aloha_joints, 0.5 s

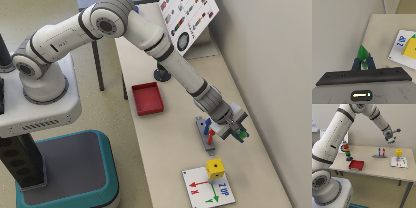R joints 33 44 92 42 6 0, 679 -385 171, 57 -28 -77, -81 -37 -46, 16. Torso joints 483. Camera 223 -891 1184, 17 56 -81, 96 -26 2
[0.579, 0.767, 1.608, 0.730, 0.110, -0.008, 0.15, 0.483]

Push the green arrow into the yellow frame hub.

[0.853, 1.023, 1.158, 0.915, 0.747, -0.026, 0.00, 0.483]
